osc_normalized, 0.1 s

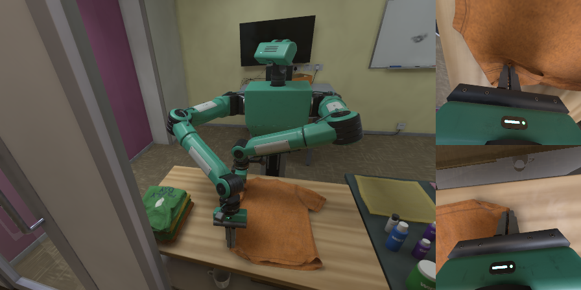R 742 -112 817, 34 6 -94, 9 -100 -3, 4. L 455 -125 822, 0 0 -100, 100 8 0, 3. Base. Camera 1184 16 1458, -83 -28 -48, -28 96 -7

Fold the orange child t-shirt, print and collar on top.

[0.000, 0.000, 0.000, 0.000, 0.000, 0.000, 0.89, 0.000, 0.000, 0.000, 0.000, 0.000, 0.000, 0.96, 0.000, 0.000, 0.000]
